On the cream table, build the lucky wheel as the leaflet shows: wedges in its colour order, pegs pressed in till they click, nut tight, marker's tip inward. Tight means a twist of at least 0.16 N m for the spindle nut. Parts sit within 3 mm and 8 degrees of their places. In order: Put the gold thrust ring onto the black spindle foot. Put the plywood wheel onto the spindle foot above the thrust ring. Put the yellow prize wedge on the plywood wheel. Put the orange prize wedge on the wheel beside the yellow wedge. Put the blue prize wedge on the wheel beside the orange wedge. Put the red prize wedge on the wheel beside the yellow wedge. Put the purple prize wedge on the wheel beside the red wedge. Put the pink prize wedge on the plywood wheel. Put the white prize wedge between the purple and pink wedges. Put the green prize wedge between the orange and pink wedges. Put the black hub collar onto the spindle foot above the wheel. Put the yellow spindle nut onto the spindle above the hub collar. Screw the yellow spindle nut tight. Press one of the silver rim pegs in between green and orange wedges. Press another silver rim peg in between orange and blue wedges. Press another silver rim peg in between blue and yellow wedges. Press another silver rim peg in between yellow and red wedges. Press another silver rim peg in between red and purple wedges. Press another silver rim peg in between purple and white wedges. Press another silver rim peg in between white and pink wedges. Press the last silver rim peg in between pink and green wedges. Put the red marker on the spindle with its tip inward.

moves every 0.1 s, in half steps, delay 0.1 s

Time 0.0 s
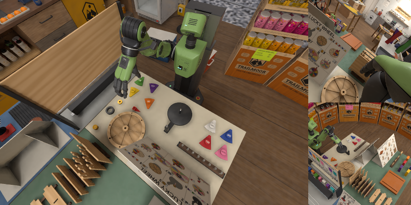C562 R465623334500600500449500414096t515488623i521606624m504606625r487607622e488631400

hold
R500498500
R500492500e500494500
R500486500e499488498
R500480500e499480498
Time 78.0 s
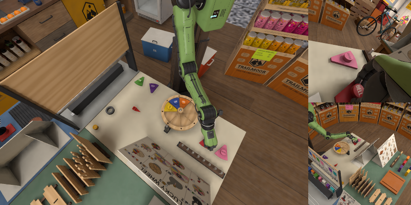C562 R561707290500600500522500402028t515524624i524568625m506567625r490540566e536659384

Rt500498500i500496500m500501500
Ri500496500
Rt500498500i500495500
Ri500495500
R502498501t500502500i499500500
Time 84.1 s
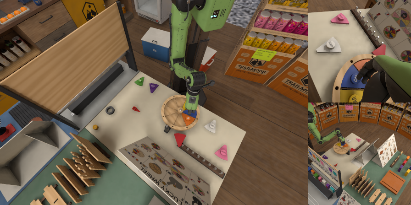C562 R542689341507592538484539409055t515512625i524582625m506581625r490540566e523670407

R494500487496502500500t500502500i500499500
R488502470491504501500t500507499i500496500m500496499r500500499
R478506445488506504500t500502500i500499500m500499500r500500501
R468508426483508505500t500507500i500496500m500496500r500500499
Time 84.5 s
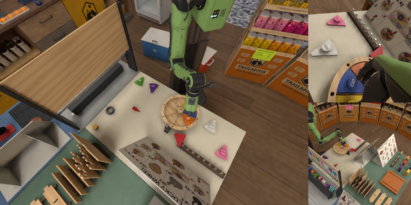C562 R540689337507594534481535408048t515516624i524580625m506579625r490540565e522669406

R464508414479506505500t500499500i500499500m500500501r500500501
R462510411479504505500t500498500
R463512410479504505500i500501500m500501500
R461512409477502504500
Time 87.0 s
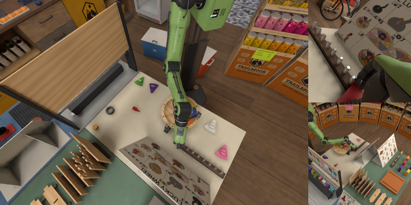C562 R522703291500600497480497402030t514521625i523568625m506564625r490540566e514661388

Rt501508499i500495500m500495500
Rt501508499i500495500m500495500
Rt501508499i500494500m500495500
Ri500494500m500496501
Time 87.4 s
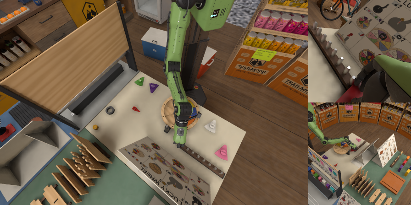C562 R522703291500600497481497402021t514525625i523564626m506557625r490540566e514661388

R495520507t501507500i500494500m500496501
R497500508506502500500i500493500m500495500
R498468512504504501500t500506500i500492499
R499436521500504500500t500506500i500492499
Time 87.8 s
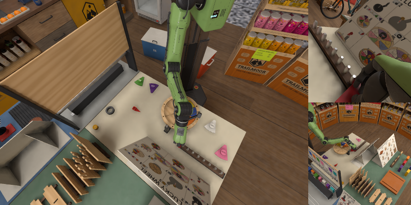C562 R522700292500600500479500402007t515532625i524556626m506552625r490540566e513661389

R502436552498506499500t500506500i500494500m500499500
R505458583501506498500t500506500
R507472596501506496500t500506500
R509478597501506496500t500506500
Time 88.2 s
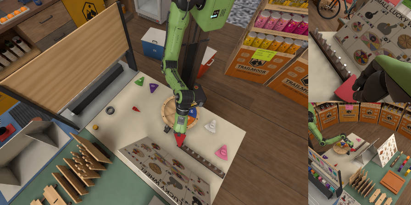C562 R523690305501600499476499403000t515538625i524551626m506551625r490540566e510664395

R509480597503504497500t500504499i499498499m500498499r500500499
R509480597503504497500t500507497i499496498m500496498r500500498
R510486600504504495500t500505498i499497499m500497499r500500497
R509492602504502495500t501504499i500501500m500499500r500500497
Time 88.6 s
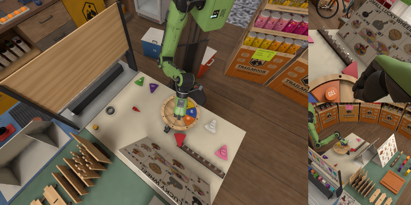C562 R525685328504600500472501404000t514540624i523548625m506549625r490540564e504669414

R508498599504500495500t501504499i500501500r500501498
R508500595504500495500m500499499
R508506582504498495500t501504499
R508512565503496497500
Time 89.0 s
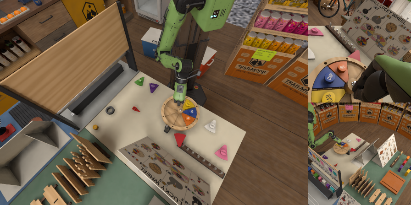C562 R526685346507600501472503404000t514540625i523548625m506550625r490541562e501669427

R505518538
R502520518503498499500
R502514505
Ri501501500
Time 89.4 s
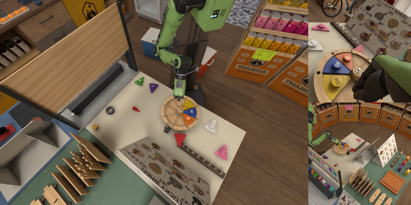C562 R527689354509600503474505404000t514540625i523548625m506550625r490541562e499668438

R502502501
Rt500504498
Rt500503499i500502500
Rr500500501
Rt501505498i500501500r500500499
R501500498502500501500t501505498i501504501r500500499
R505500493505496504500t500497500i502510503m500507501r500499500
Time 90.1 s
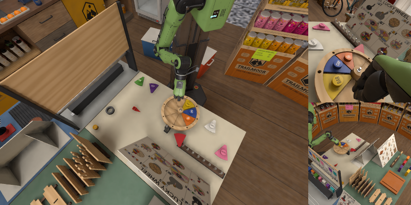C562 R527689354509600503474505404000t514539625i523548625m506550625r490541563e499668438

R512498485509492505500t500483501i503522502m501518501r500499503
R519496477514486509500t500473501i503530500m500528501r500499504
R521494472519478511500t501477500i500522499m500520500r500500503
R524496470519472513500i498514498m499514499
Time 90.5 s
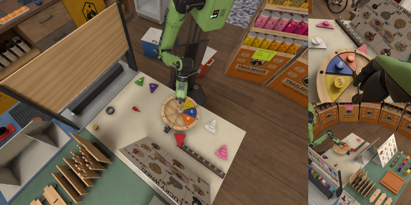C562 R529688351504599510480511403027t514525625i526568627m507567626r490540564e505670431

R523498472517470513500i498505499
R519500477515468512500
R518502481513466511500
R515504482511466510500
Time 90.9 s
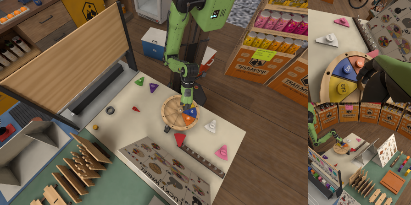C562 R533688346492597523500523403053t515512625i524581625m506581625r490540566e515671418

R515504482511466510500
R514504484509466510500
R516504487508466507500
R512502490506470507500
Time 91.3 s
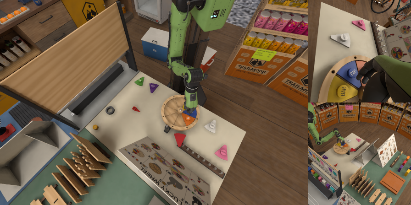C562 R536689342478594527523532408054t515512625i524581625m506581625r490540566e520671411

R510502491504474506500
R509502493503482503500
R506504496501488503500
R503510499
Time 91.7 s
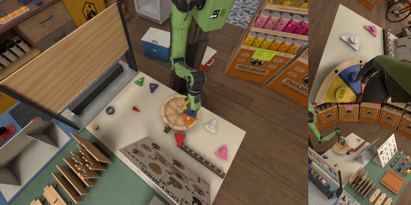C562 R538689340469592525539536415054t515512625i524581625m506581625r490540566e524670408

R500516500500498500500
R500514500
R499512502
R500508506
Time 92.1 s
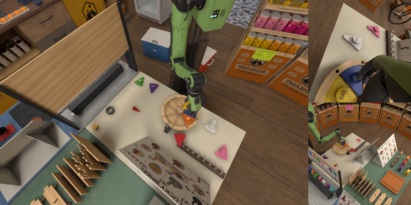C562 R538692340468592524541537417053t515512625i524580625m506581625r490540566e524670409

R498504510
R497496508i500503501
R499488504i501504501
R499482502
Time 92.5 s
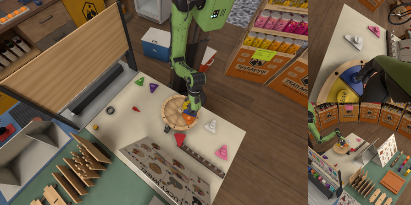C562 R538692341468592524541536417053t515512625i523580625m506581625r490540566e524671410

R500484500i500500499
R500490500
Ri500499500
hold
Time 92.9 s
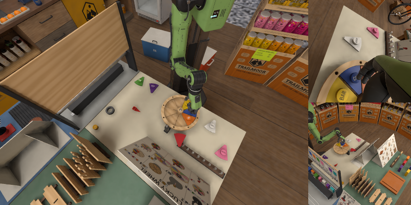C562 R538689341468592524541537417054t515512625i524582625m506581625r490540566e524670409

hold
R496500492498506499500t500502500i500499500m500499500
R495500485498512499500t500507500i499497500m500497500r500500499
R491502473497520497500t500502500i500499500m500499500r500500501
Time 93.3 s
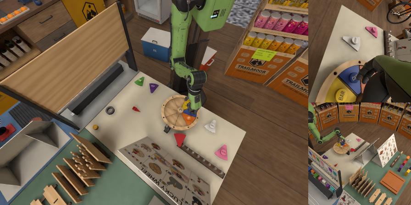C562 R537689340469592525538536415051t515514625i524581626m506580625r490540566e524670408

R488502464493526495500t500507499i500496499m500496499r500500499
R484502458491530495500t500499500i500499500m500500501r500500501
R482504455491532495500m500500501
R480504450489532494500
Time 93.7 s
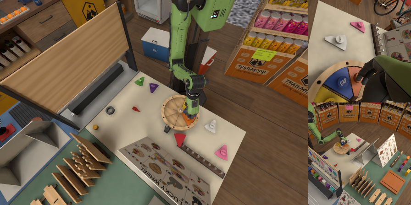C562 R535689332477594526522531407046t515517624i524578625m506578625r490540566e521669404

R480506446488530493500
R477506440486530493500
R477508436484530492500
R473510428482528491500
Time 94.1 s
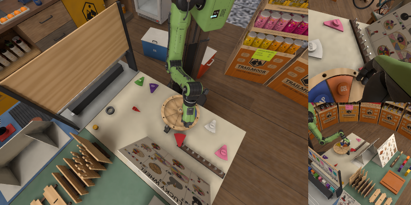C562 R531691320487597522501522402048t515515625i523579626m506579626r490540566e518666399

R472512421479526492500
R469514418479522492500
R469518418479520492500
R471518428481514493500
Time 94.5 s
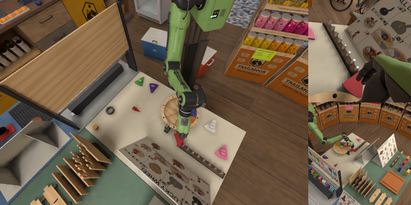C562 R525694302496599510483509402048t515515625i523579626m506579626r490540566e514663392

R478518443485510494500
R487518465491504497500
R493518485
R497512497
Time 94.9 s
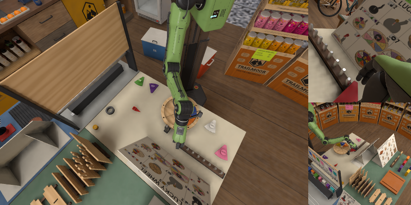C562 R521698291500600501477501403048t515515625i523579626m506579626r490540566e513660387

hold
R499500502498500499500
hold
hold
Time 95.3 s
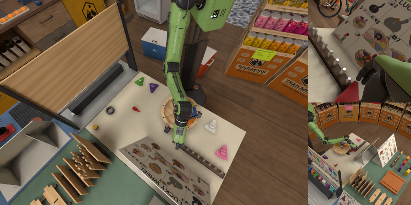C562 R521699291500600500477500403048t515515625i523579626m506579626r490540566e513660387

R502510501500498500500t500504500i500496500m500495500
R506522502500496500500t500505500i500495500m500494500
R506530502500496500500t500505500i500494500m500494500
R504530501500496500500t500505500i500494500m500494500
